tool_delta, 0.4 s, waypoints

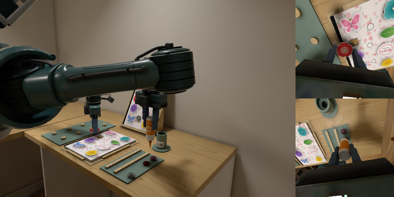R 15 270 736, 0 100 1, 78 0 -63, 30. L -243 375 962, 0 100 0, 33 0 -94, 47. Base. Camera 419, 0 23 97, 100 -2 0

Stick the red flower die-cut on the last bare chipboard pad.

R500500500500500500495 L522528511499500499497 B500500500
